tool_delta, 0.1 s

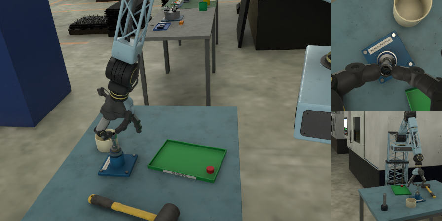R -241 592 931, -29 94 19, 69 7 72, 14, tips 0 -21 158, 30 95 176, 0 17 160, -30 97 176. Camera 1591, -4 48 88, 100 9 0

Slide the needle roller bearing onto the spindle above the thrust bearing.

R499499507501500500486t500514491i500500500m500479487r500500500
